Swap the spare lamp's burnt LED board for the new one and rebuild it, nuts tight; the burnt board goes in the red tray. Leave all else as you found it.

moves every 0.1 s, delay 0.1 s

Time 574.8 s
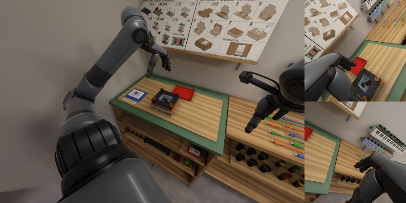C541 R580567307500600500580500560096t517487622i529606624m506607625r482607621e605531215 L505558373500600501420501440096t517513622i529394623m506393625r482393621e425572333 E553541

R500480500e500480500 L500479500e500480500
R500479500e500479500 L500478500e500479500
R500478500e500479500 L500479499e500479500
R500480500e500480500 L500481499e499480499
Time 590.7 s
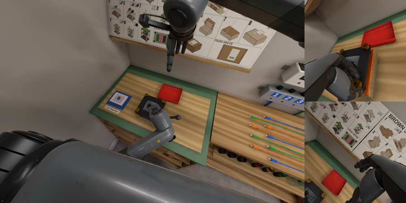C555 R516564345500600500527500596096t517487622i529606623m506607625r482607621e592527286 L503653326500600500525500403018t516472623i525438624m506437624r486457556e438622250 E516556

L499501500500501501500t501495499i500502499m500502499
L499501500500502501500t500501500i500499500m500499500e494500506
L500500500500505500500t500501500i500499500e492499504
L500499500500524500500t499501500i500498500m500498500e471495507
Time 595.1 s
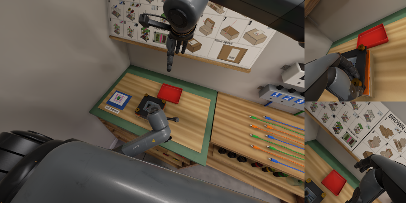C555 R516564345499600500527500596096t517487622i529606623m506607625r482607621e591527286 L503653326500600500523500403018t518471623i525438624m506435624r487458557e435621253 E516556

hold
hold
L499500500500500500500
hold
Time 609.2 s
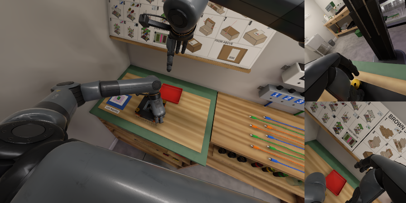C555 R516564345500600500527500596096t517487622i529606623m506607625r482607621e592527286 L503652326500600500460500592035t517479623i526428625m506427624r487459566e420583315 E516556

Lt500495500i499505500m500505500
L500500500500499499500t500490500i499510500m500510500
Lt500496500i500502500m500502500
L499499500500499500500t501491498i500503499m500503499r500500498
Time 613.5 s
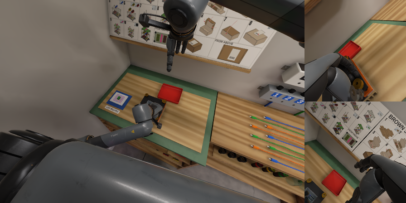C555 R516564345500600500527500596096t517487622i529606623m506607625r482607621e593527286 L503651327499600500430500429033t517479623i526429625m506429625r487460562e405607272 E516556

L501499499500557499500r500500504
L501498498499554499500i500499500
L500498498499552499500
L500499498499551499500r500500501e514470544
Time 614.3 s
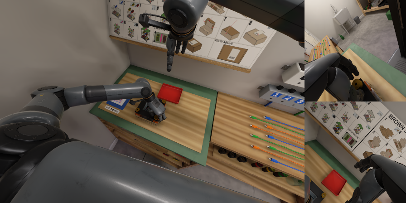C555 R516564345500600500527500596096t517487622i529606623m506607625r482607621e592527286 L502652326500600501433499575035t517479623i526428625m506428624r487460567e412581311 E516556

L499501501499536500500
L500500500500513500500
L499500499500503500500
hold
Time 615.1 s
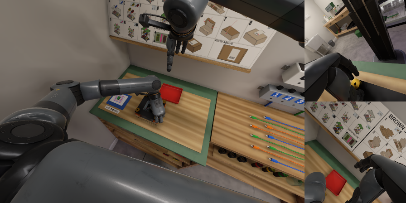C555 R516564345500600500527500596096t517487622i529606623m506607625r482607621e592527286 L502652326500600500460500592033t517478623i526429625m506429624r487460567e419582315 E516556

L500500499500499500500t500497500i499506500m500505500
L500500499500499500500t500501500i500501500m500499500
L500500499500494500500t501494499i500503499m500501499r500500499
L501499499500474500500t501487497i500505498m500505498r500500497
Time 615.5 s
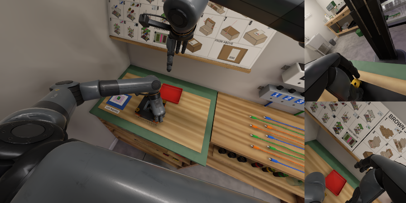C555 R516564345500600500527500596096t517487622i529606623m506607625r482607621e592527286 L502652326500600500455500590023t516474623i525435625m506435624r487460567e418582314 E516556

L502499498500454501500t502484496i499507498m500507497
L502499497500445500500r500500497
L502498497500444499500t502484496i499507499m500507498r500500497
L502499498500448499500i499507498r500500497
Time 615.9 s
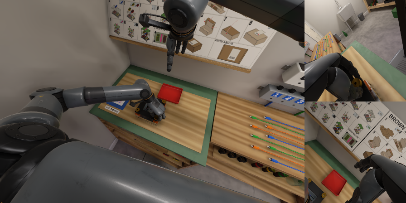C555 R516564345500600500527500596096t517487622i529606623m506607625r482607621e593527286 L503652326499600500406499534019t516472623i525437624m506436624r487460563e403582304 E516556

L502499500500450499500m500508498r500500497
L501499501500450499500m500508497r500500497e489533454
L500499502501448500500
L500499501501445500500t502483495r500499498
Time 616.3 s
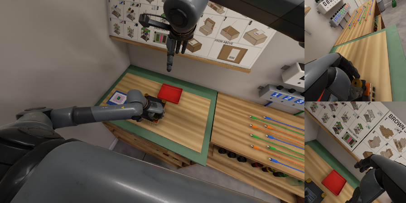C555 R516564345499600500527500596096t517487622i529606623m506607625r482607621e592527286 L503652326500600499408499460019t516472623i525437624m506437624r487460559e398595285 E516556

L500499501501442500500
L501499501501441500500
L501499500501441500500t502484496i499508498r500499499
L501500501500441501500e562531469
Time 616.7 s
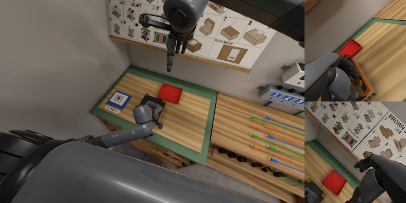C555 R516564345500600500527500596096t517487622i529606623m506607625r482607621e592527286 L503652326501600500471500404019t517472623i525437624m506436624r487458558e416615263 E516556

L501500502500444501500
L501500501500463501500
hold
hold
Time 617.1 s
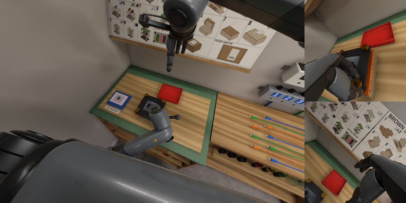C555 R516564345499600500527500596096t517487622i529606623m506607625r482607621e592527286 L503653326500600500525500403019t516472624i525438624m506436624r487458557e433621257 E516556

hold
L500500501t502489497i500504499m500505498
Lt501496499i500502499m500502499
L500500501501501500500t500501500i500499500m500499500
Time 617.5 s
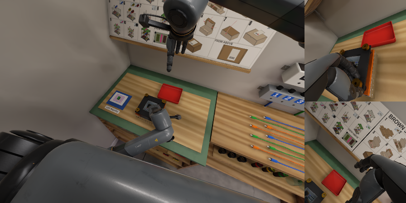C555 R516564345500600500527500596096t517487622i529606623m506607625r482607621e592527286 L503652326500600500525500403020t516473624i525437624m506436624r487458557e434621257 E516556

L500500500501506500500
L500499499500525500500t500501500i500498500m500498500e470493509
L499498499500546501500t500501500i500497500m500497500
L498497499500556500500t500505500i501494500m500495500r500500501
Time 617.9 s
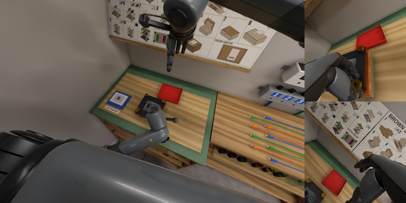C555 R516564345499600500527500596096t517487622i529606623m506607625r482607621e592527286 L503652326499600500487500401024t516475624i525435624m506434624r487458557e421618261 E516556

L498497500500557499500t500506500i501493500m500494500r500501505e443466534
L498498500500558499500t500503500r500502506
L499499500500558500500i500497500r500502506
L500498500500555500500r500501505
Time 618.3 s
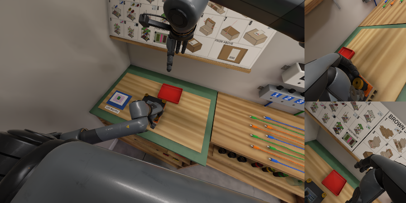C555 R516564345500600500527500596096t517487622i529606623m506607625r482607621e592527286 L503651326499600501416500446035t516480624i526428624m506428624r487460563e400600279 E516556

L500498499499551500500
L500499498499550500500
L501499498499550499500e514467545
L500500499498552500500
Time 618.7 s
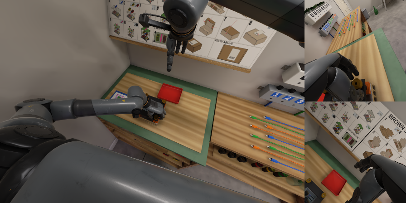C555 R516564345500600500527500596096t517487622i529606623m506607625r482607621e592527286 L503651326499600502402499519035t516479624i526428624m506428624r487460566e400582301 E516556

L499500499498554500500
L500501500499557499500
L499503501499556500500
L499501501499538500500
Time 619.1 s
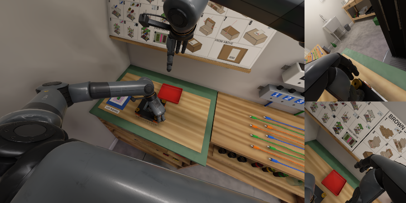C555 R516564345500600500527500596096t517487622i529606623m506607625r482607621e592527286 L502652326500600501448499585035t516479624i526428624m506428624r487460566e416580314 E516556

L500500500499516500500
hold
hold
L500499500500499501500t501497500i500501500m500501500
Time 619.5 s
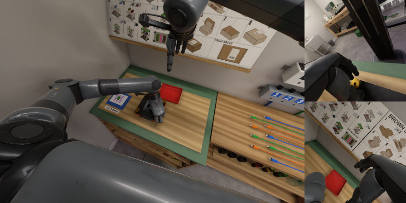C555 R516564345500600500527500596096t517487622i529606623m506607625r482607621e592527286 L502652326500600500460500592035t516479624i526428624m506428624r487460566e419580316 E516556

Lt501494500i499506500m500507500
L501500499500499500500i499510500m500510500
L500500499500498500500t500495500i500504500m500504500
Lt499500500i500504500m500504500
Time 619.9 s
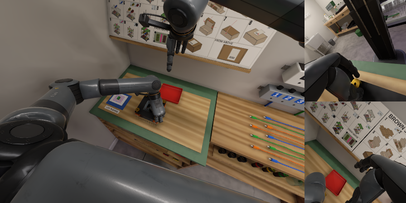C555 R516564345499600500527500596096t517487622i529606623m506607625r482607621e592527286 L502652326500600500458500591022t517474624i525435624m506435624r487460566e419580315 E516556

L500499499500495500500t500495498i500501499m500502499
L502499498500474500500t501489497i500504499m500505498r500500498
L502498498500453500500t502483495i500506498m500507497r500500497
L502498497500446500500r500500497
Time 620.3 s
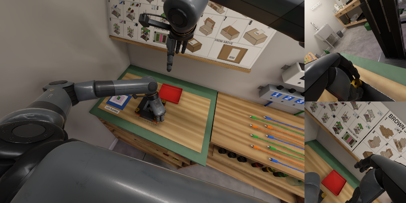C555 R516564345499600500527500596096t517487622i529606623m506607625r482607621e592527286 L502652326499600500428499569019t516473623i525438624m506437624r487460564e410580310 E516556

L502498497500446500500t503483496i500505499m500507498r500500497
L502498498500448500500i500506499r500500497
L501499500501451499500r500500497e479518464
L501499500501451499500m500508497r500500497
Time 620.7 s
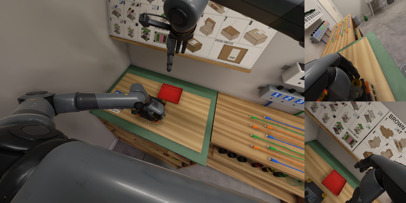C555 R516564345499600500527500596096t517487622i529606623m506607625r482607621e592527286 L503652326499600500400499498018t517472623i525437624m506436624r487460561e398584298 E516556

L500498501501449499500
L500499501501445500500r500499498
L500499501501442500500
L501500500501441500500
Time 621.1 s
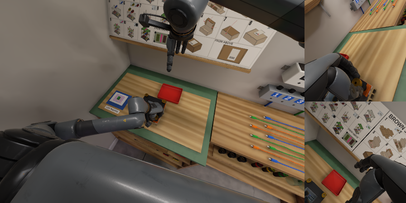C555 R516564345500600500527500596096t517487622i529606623m506607625r482607621e592527286 L503652326500600499432499427018t518471623i525437625m506436624r487459558e403604276 E516556

L501500500501440501500t501485496i499508497r500499499
L501500501501440501500
L501501501501443501500
L501501500500461501500
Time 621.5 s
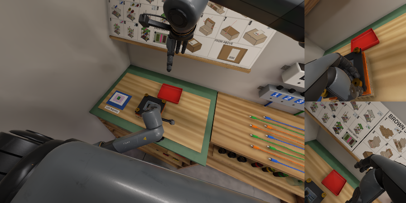C555 R516564345500600500527500596096t517487622i529606623m506607625r482607621e592527286 L503652326501600500514500401018t517472623i525437624m506437624r487458557e428620260 E516556

L501500500500484501500
hold
hold
L500499500
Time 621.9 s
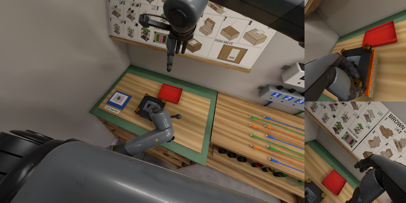C555 R516564345500600500527500596096t517487622i529606623m506607625r482607621e592527286 L503652326500600500527500404018t517472623i525437624m506437624r487458557e434621259 E516556

L500498500
L500496500e499500504
L500495500
L500496500
